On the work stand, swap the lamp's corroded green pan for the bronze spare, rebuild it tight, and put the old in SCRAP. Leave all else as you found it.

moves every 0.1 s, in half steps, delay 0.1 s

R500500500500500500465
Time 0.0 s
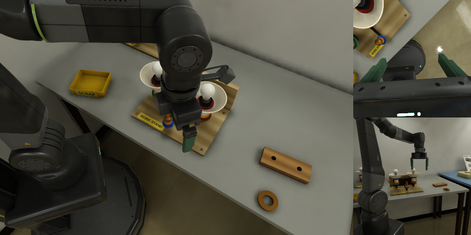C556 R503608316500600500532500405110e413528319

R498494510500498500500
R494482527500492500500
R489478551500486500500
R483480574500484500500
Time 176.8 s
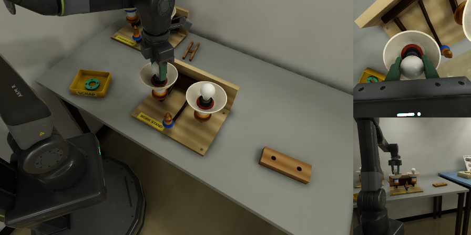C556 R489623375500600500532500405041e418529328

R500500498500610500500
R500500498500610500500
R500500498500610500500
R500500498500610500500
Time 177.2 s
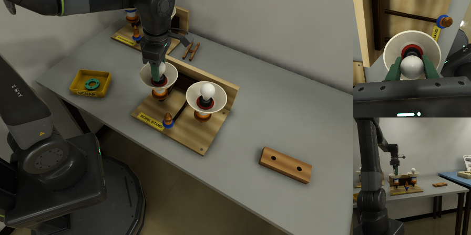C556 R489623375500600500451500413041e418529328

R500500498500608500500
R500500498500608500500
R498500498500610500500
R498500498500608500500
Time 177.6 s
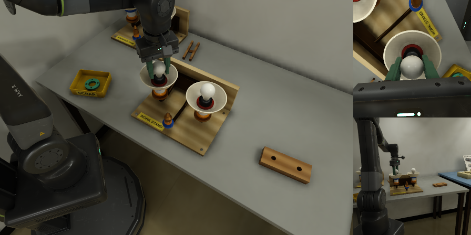C556 R489623375500600500405500468041e418529328

R498500498500600500500
R498500498500588500510
R498500498500552500500
R498500498500508500500
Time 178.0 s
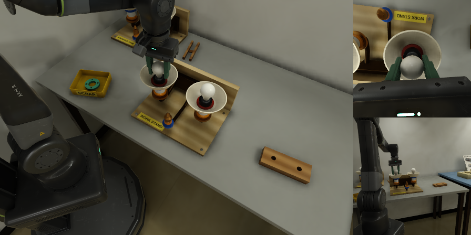C556 R489623375500600500409500542041e418529328

R498500498500462500500
R500498498500428500500
R500498500500406500500
R500500500500396500500
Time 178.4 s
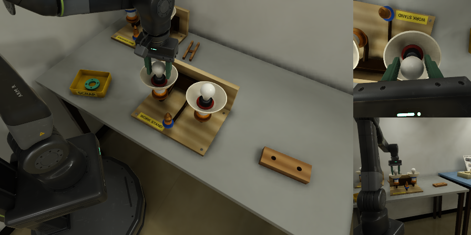C556 R489623375500600500402500521051e418529328

R500500500500392500500
R500500498500390500500
R500498498500390500500
R498498500500392500500
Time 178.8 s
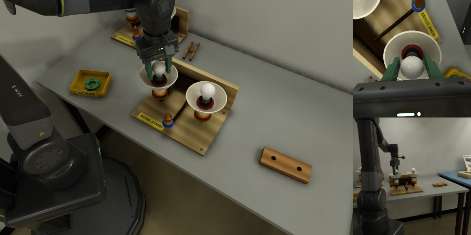C556 R489623375500600500418500443051e418529328

R498500500500392500500
R500500500500390500500
R500500500500390500500
R498498500500392500500
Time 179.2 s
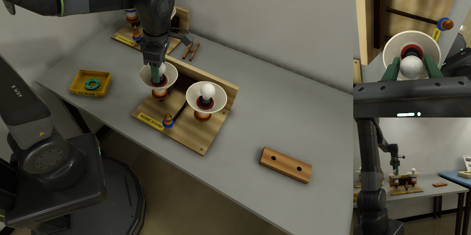C556 R489623375500600500498500400051e418529328

R498498498500392500500
R500500498500390500500
R500500500500390500500
R500500500500390500500
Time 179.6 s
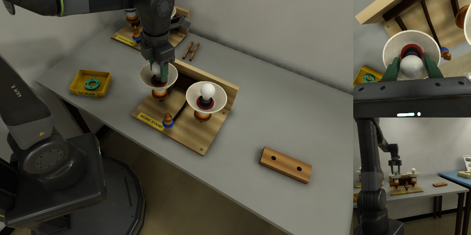C556 R489623375500600500565500424051e418529328

R498498498500392500500
R498498498500392500500
R500500500500390500500
R500500500500390500500
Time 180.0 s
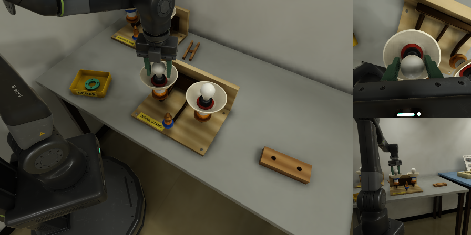C556 R489623375500600500600500508051e418529328

R500500500500392500500
R498498498500392498500
R498498498500390498500
R500500500500390500500
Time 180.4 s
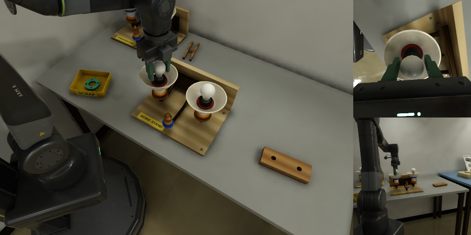C556 R489623375500600500569500572051e418529328

R500500500500392500500
R500500500500394500500
R498498498500400500500
R500500498500414500487
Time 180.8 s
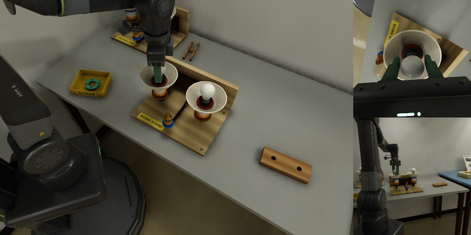C556 R489623375500600500483500599051e418529328

R500500498500448500500
R500500500500480500500
hold
hold
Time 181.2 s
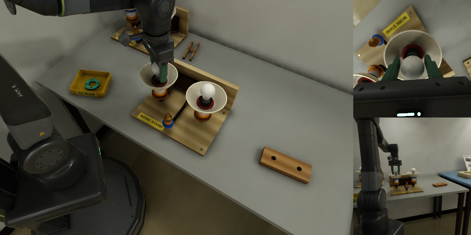C556 R489623375500600499452500588042e418529328

hold
R498498498500500500496
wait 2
R498498498500520500500
R498498498500542500500
R498498498500570500500
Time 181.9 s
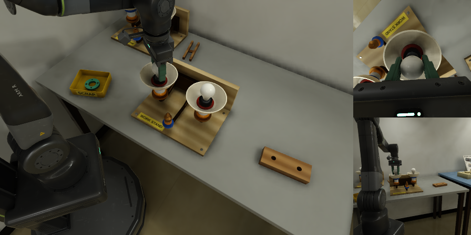C556 R489623375500600500466500594041e418529328

R498498498500596500500
R498498498500608500500
R500500498500610500500
R500500498500610500500
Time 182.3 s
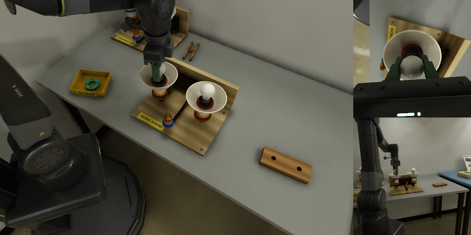C556 R489623375500600500533500595041e418529328

R500500498500608500500
R500500498500608500500
R500500498500610500500
R500500498500610500500
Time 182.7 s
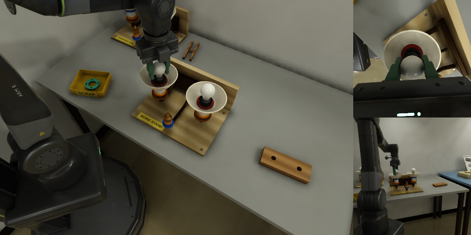C556 R489623375500600500592500539041e418529328

R500500498500610500500
R498500498500610500500
R498500498500604500500
R498500498500580500500
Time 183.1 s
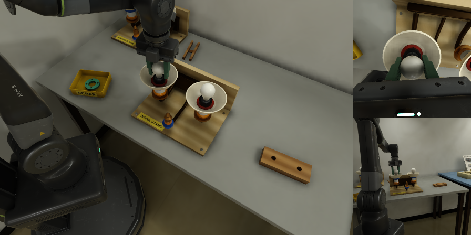C556 R489624375500600500586500450041e418529328

R500498498500558500500
R500498498500548500500
R500498498500548500500
R500498498500554500500
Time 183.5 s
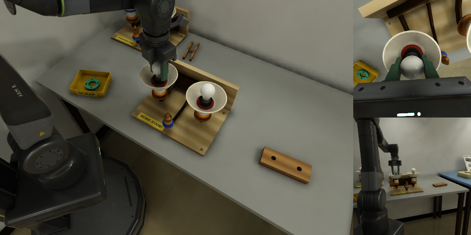C556 R489624375500600500559500420041e418529328

R498498498500556500500
R500498498500554500500
R500498498500550500500
R500500498500532500500
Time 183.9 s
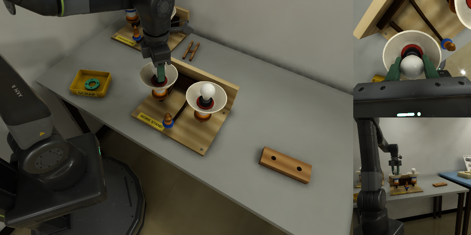C556 R489623375500600500524500403042e418529328

hold
hold
R500500498500502500524
hold
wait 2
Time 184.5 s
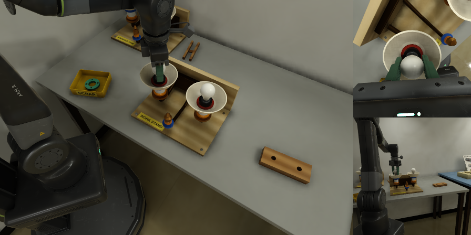C556 R489623375500600500519500402041e418529328

hold
hold
hold
hold
R500472500
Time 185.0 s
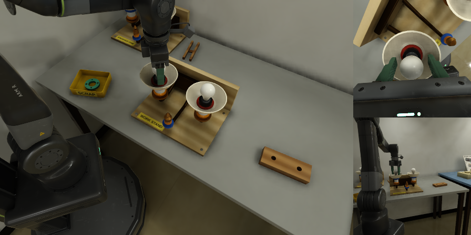C556 R489624375500600500518500402066e418529328

R498442498500498500500
R495418493500494500500
R492408488502488500540
R486422479500476500540
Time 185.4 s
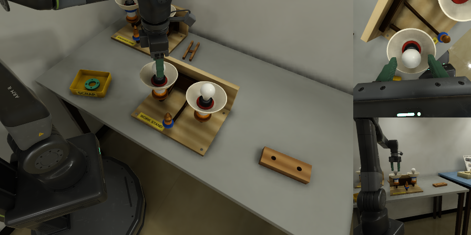C556 R488610374500600500522500402066e413528323

R480444469500466500540
R479462467500464500540
R479474467500466500528
R483482474500472500500
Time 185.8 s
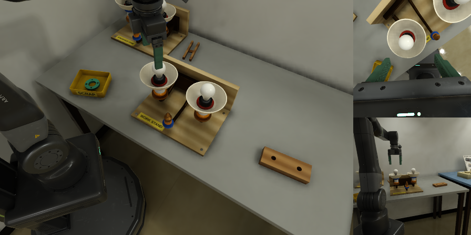C556 R485599369500600501542500409104e408528318

R490488481500480500500
R494494490
hold
R500500500
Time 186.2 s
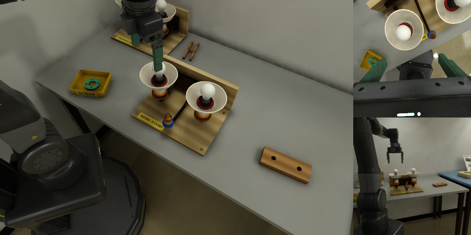C556 R482596364500600501555501417110e404528315

hold
hold
hold
hold
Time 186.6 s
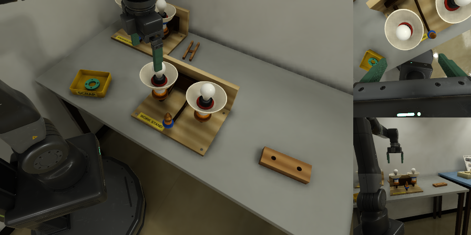C556 R482596364500600500555500417110e404528315

hold
hold
hold
hold
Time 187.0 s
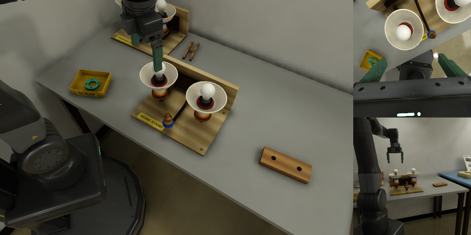C556 R482596364500600500555500417110e404528315

done
